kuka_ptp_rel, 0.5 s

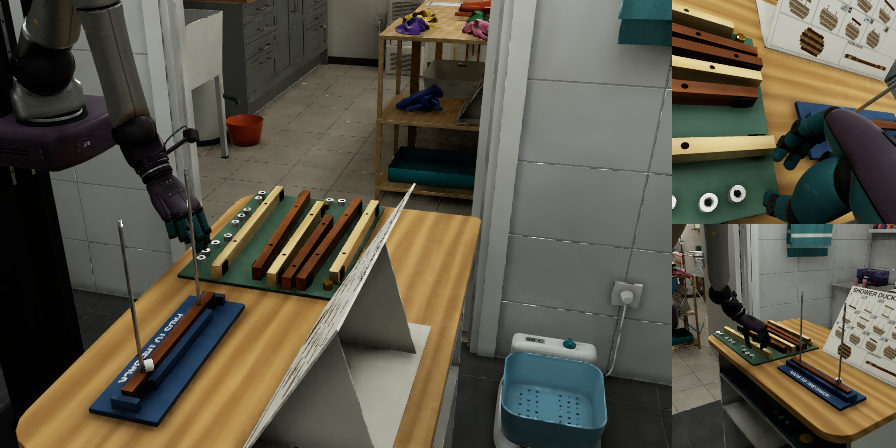R joints 29 44 13 137 15 -39 -3, 408 -95 71, 6 10 -99, 85 -53 0, 27, tips 15 26 124, 24 68 125, 6 68 125, -10 41 66, -21 39 60. Torso joints 752. Base. Camera 1011 -1160 689, -26 86 -44, 96 28 0

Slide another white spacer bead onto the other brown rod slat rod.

PTP_REL {A1 -2.55, A2 4.07, A3 0.26, A4 -0.25, A5 0.87, A6 -4.00, A7 -0.04}
GRIP(27.3)
